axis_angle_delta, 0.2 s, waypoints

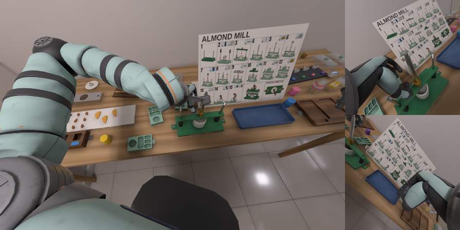R 441 -298 232, -2 -1 -100, 92 39 -2, 0, tips 18 37 68, 14 41 104, 5 37 62. L 436 36 140, 5 -38 -92, -99 -13 0, 19, tips 14 -17 90, 14 -61 92, 6 -37 63. Base. Head 17 46. Camera 171 23 469, 51 21 -84, 29 -96 -6

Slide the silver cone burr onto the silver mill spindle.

right position: 0.0 0.0 0.0; thumb: 0.0 0.1 0.0; index: 0.0 0.1 0.0; middle: 0.0 0.0 0.0
left position: 0.0 0.2 0.5; rotation: 0.70 0.72 -0.01 0.1; gripper: 1.9; thumb: 0.1 0.1 0.0; index: 0.1 0.0 0.0; middle: 0.0 0.0 0.0
base: 0.0 0.0 0.0
